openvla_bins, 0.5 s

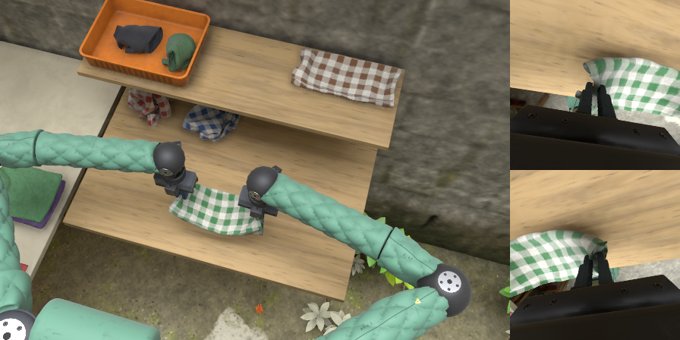R 7 126 1687, -7 44 90, 96 28 -6, 11. L -214 70 1715, 6 48 88, 96 22 -18, 11. Base. Camera 1705, 1 -46 -89

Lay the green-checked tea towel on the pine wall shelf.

140 74 70 126 127 128 13 136 73 71 130 122 130 14 128 128 128
